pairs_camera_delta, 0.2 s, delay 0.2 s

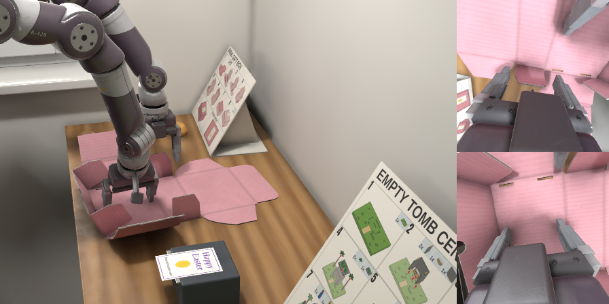R -235 112 1519, -19 63 76, 91 -18 37, 94. L -180 17 1619, -1 89 46, -93 16 -32, 92. Base. Camera 1673, 1 -89 -46

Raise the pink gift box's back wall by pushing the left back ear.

R: position x=-2 y=+7 z=+3 rotation rx=-0.1 ry=-0.1 rz=-0.1 | L: position x=-3 y=+6 z=+4 rotation rx=+0.0 ry=-0.5 rz=-0.2 | base forward=+0 left=+0 turn_left=+0.0
